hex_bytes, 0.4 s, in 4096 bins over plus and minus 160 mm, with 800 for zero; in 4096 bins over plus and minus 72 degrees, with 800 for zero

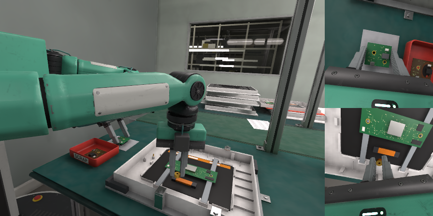R 50 254 362, 0 100 1, 100 0 -2, 14. L -150 284 599, 48 85 -22, -42 0 -91, 55. Base. Camera 308, 1 25 97, 100 -5 0

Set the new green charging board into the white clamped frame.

800800800800800800FFF8E58136C48008008008B1800800800
